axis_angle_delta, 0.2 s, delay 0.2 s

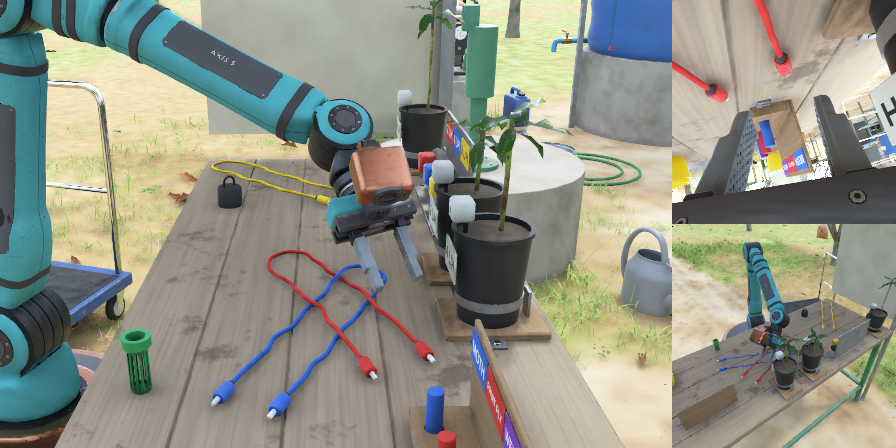R 710 -338 85, 30 -67 -67, 94 31 12, 44. Camera 613 -1231 495, 2 94 -35, 100 -2 -1

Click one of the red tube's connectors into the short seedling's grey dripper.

position: 0.9 -2.5 -1.7; rotation: -0.72 -0.22 -0.66 0.6
